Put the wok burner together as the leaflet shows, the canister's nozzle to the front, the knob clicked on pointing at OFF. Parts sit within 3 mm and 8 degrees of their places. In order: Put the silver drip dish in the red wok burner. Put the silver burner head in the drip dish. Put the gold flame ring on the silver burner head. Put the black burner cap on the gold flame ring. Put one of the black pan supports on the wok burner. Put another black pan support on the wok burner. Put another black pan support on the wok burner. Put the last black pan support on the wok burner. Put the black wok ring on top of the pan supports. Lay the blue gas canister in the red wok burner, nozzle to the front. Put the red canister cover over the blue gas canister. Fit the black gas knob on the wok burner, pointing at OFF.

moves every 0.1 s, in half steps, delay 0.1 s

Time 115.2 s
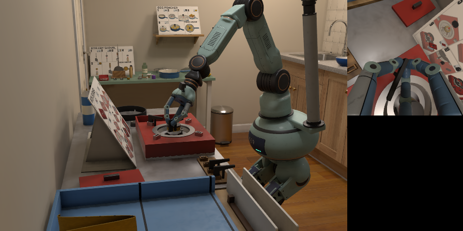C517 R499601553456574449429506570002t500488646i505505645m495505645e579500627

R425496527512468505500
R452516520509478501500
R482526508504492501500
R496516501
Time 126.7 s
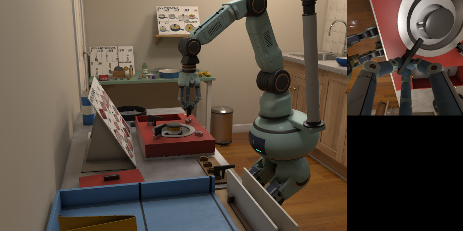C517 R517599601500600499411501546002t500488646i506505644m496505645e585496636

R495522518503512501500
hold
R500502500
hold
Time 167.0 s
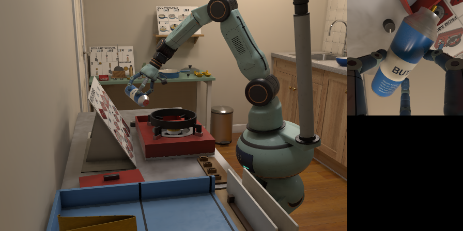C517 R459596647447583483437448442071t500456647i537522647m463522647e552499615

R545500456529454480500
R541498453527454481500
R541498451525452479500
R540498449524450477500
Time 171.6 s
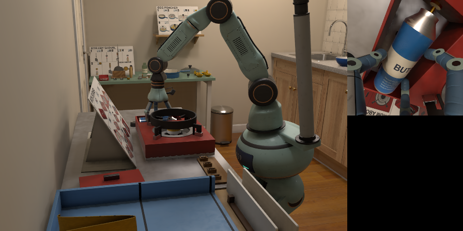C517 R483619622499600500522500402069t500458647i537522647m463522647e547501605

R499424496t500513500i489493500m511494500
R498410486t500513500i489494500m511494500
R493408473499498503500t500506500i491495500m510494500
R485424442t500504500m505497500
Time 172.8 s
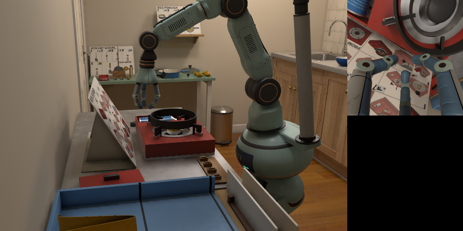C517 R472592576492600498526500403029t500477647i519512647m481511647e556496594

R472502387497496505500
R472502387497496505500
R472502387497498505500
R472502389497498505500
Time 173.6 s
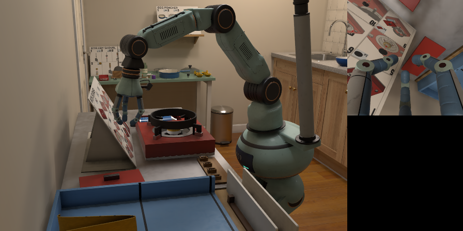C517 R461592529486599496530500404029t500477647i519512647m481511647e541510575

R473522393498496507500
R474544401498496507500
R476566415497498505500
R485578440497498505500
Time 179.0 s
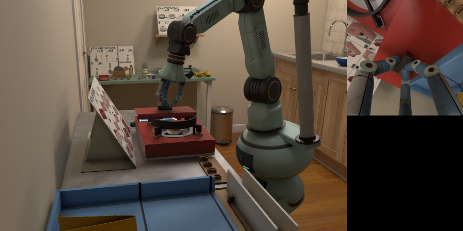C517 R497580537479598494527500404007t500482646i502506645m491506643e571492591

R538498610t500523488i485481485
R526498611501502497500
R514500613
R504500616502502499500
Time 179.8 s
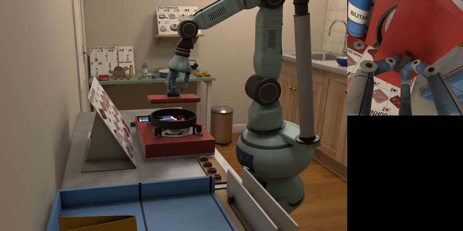C517 R502580583480598493525499403007t500482646i502506645m492506643e594487601

R461506612503504501500
R457518607t499524487i486480485
R456540598
R456564586503502501500
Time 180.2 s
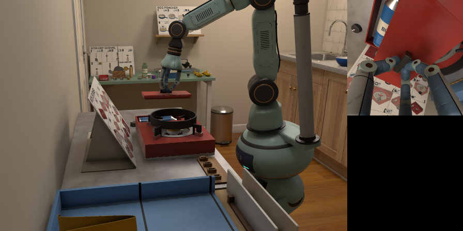C517 R493583609480598494523499403007t500482646i502506645m492506643e586488597

R463580567
R472586551502502499500
R481574533
R490554516503502501500
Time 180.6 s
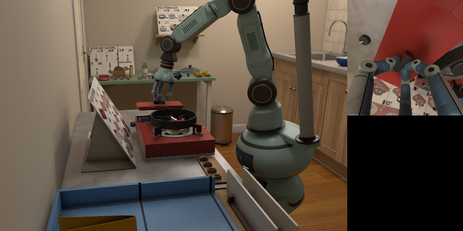C517 R485600622481598494522499403007t500482646i502506645m492506643e568491601

R497532505
Rt499524486i487480486
R500504500
hold
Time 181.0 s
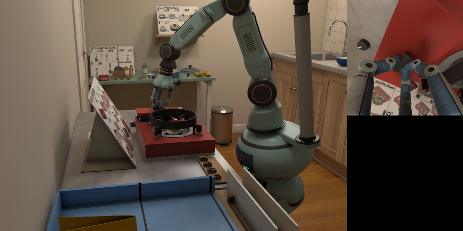C517 R485606623480598495522500402007t500482646i503506645m492506643e563493603

hold
hold
R500500500502500499500
R500500500504500499500
R499502498508498498500
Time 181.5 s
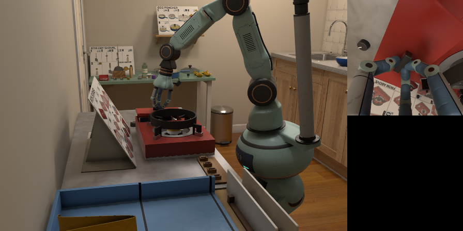C517 R485606623480598496522500402007t500482646i503506645m492506643e563493603

R499504498510498497500
R499506498511498494500t499524486i488479486
R499506498511498494500
R501506497510500497500
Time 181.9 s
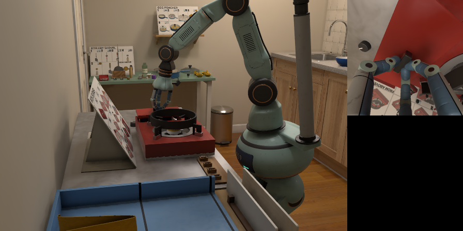C517 R485607623483598502523506403007t500482646i503506645m492506643e562494602

R501506497506500498500
R500508500
R500510500502500499500
R501510496
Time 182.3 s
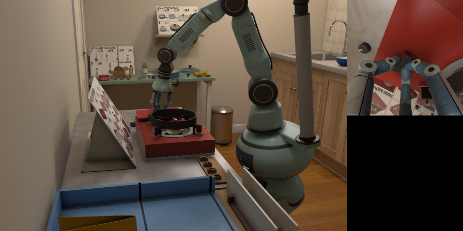C517 R485609623484599507524510403007t500482646i503506645m492506643e561494602

R501506491t499525486i488479487
R501502491498500501500
hold
R499500498496500499500
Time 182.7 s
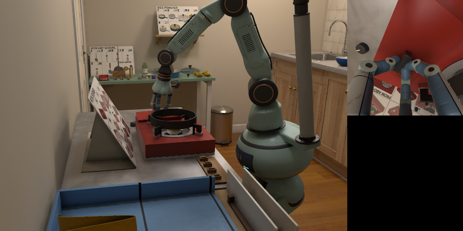C517 R485611622484599507523511403006t500482646i503505646m493506643e560494601

R498502501491500499500
R498504501491500499500t499525485m517489487
R496504501495500497500
R494502500497500499500
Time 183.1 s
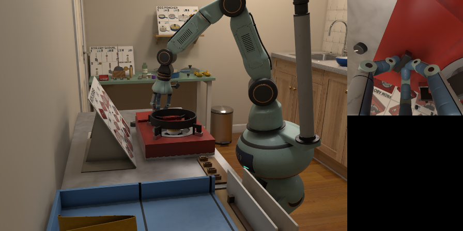C517 R485611622485599503523506403006t500482646i504505646m493506643e559495602

R492500501
R494502500499498504500
R496506501498498507500
R496508501498500507500
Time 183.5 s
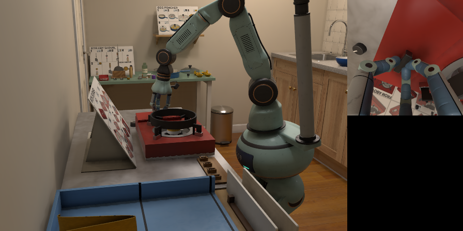C517 R484612622485599502523505403006t500482646i504506646m494506642e558495603

R496506501500500506500
R496504501
hold
hold
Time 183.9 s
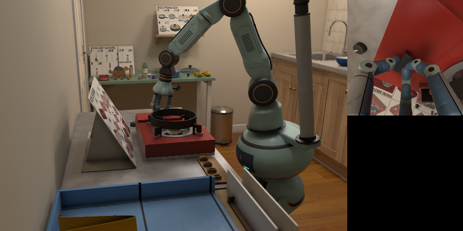C517 R484613622481598501523505403006t500482646i504506646m494506642e559495603

hold
R498500501500500500500
hold
hold
hold
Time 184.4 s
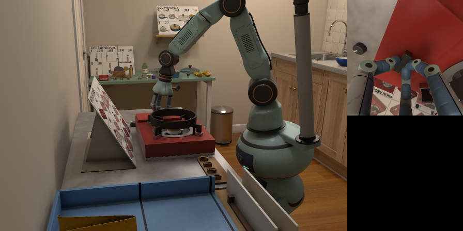C517 R485613622481598500523505403006t500482646i504506646m493506643e559495603

R500500500500500500500t499525485i488479487
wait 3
Rt499518491i491485492m512492492
Rt500506498i498495498m504497498
Rt500499500i501501500m499501500
Rt500497500i503502500m497502500
Rt500495499i506503499m495502500
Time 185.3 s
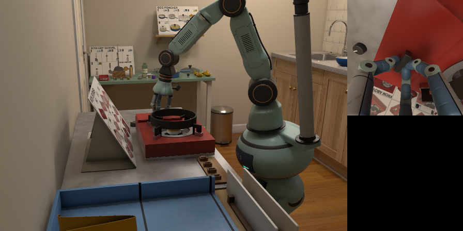C517 R485612622481598500523505403009t500480647i505507647m493507643e559495603

Rt500495500i514506500m493502502
Ri515505500m493502503
Rt500502500i509502500m494502502
Ri505500501m496502502
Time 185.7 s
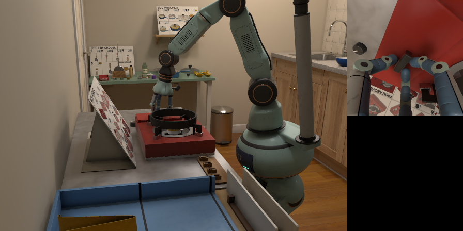C517 R484613622481598500523505403024t500475647i515511646m486509645e559495603

Rm497501501
hold
Ri503500501
hold
R500498500t500492500i510504501m493504500
R498484501501498502500t500490500i514506501m491505500
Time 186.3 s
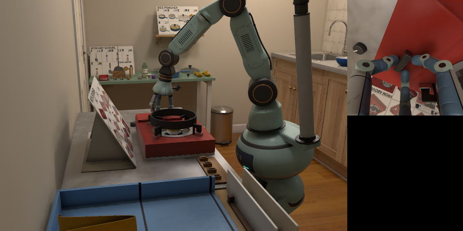C517 R485612622481598500523505403027t500478646i518511646m482511646e559495603

R491472505500500500500i513507501
R471466520497510497500i504503500
R445470539496520493500i498500499
R424488558494530489500
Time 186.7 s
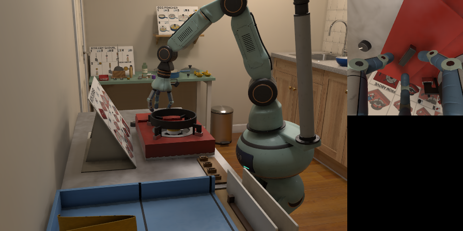C517 R483608623481598500522504403049t500468646i531517647m474515646e559494603

R411506569496536487500i497499500
R408520572496540487500
R415532568498540486500
R432552556498538488500
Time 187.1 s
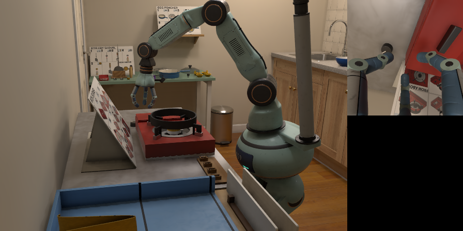C517 R464607638492600500494499400048t500468646i528516647m473516646e541505611

R451564537499532492500
R475556519501520496500
R492540507
R498520501
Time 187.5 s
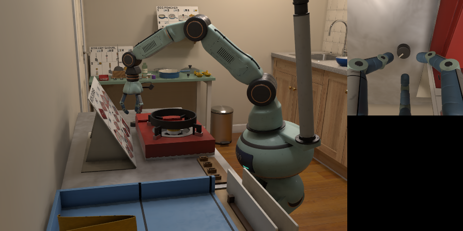C517 R452619647500600500471500404047t500468646i527516647m473516646e526520619

hold
R502500499500500500500
hold
R500500500
hold
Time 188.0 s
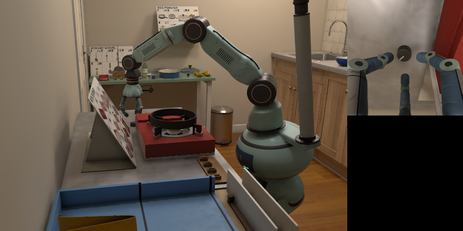C517 R452621647500600500471500404047t500468646i528516647m473516646e525521619

R500504500500502500500
R501514502500510500500
R499526504500518500500
R499536504500518500500
R499542503500512500500
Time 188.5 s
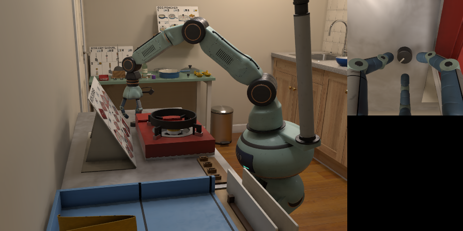C517 R452625647500600500464500407047t500468646i528516647m473516646e524522620

R500538500500506500500
R500530500
hold
R500504500
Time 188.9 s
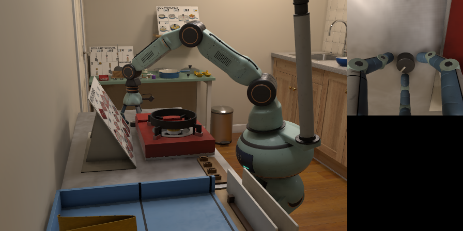C517 R452633648500600500459500409047t500468646i528516647m473516646e521526621

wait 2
Rt500504500i495497500m504498500
hold
Rt500504500i495497500m504498500
Rt500504500i495497500m504498500
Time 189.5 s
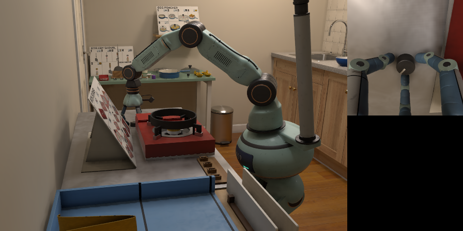C517 R452633648500600500459500409041t500471646i524514647m475514646e521526621

Rt500504500i495497500m504498500
Rt500504500i495497500m504498500
Rt500504500i499500499m499500500
Rt500505498i492495496m507496497
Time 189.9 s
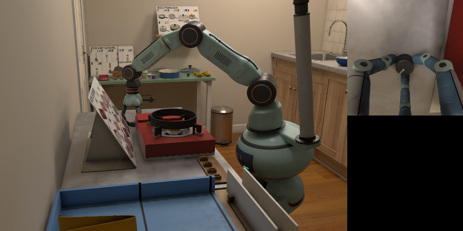C517 R452633648500600500459500409033t500475647i521512647m478513647e521526621

Rt500513494i481489490m518490491
Rt500520490i472484483m528484483
Rt500521490i472484482m528484483
Rt500520490m528485483
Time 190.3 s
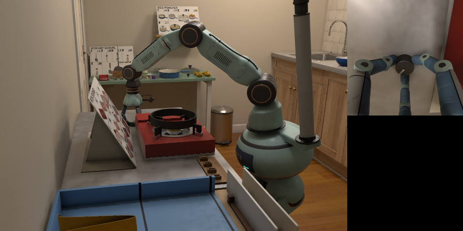C517 R452633648500600500459500409030t500477646i519511646m479512646e521526621

Ri473485483
hold
hold
hold
R500486500
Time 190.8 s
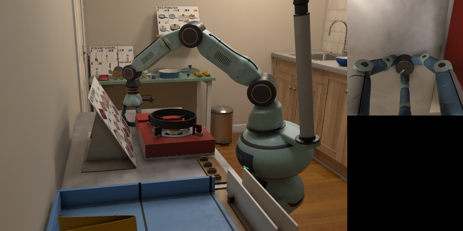C517 R452633648500600500459500409029t500477646i519511646m479511646e521526621

R502468499
R508446498500506500500
R517428494500514500500
R538418488500522500500
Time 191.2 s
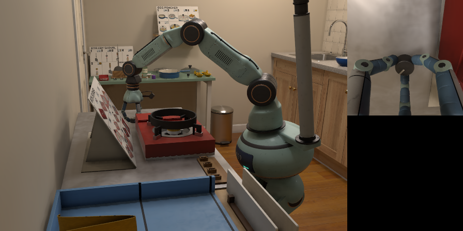C517 R453626647500600500457500410029t500477646i519511646m479511646e524522620

R561422482499530498500
R579436476499534498500
R591450470499536498500
R599464468499534498500
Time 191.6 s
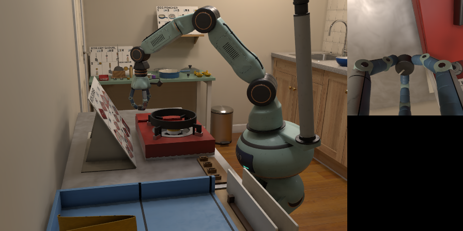C517 R465610644499600500439500421029t500477646i519511646m479511646e537509615

R601476469499532498500m528486483
R605480468499532498500
R605480468499530498500
R603480468499530498500
